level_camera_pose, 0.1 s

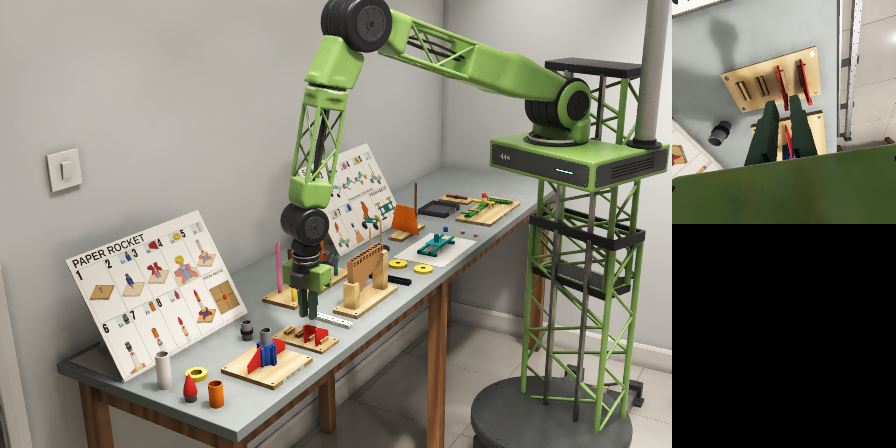R -87 806 1690, 0 100 0, 84 0 -55, 16. Base. Camera 874, -1 32 95, 100 3 0
R478702672500600500584500445016 B500500500

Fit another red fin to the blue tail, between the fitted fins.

R478704672
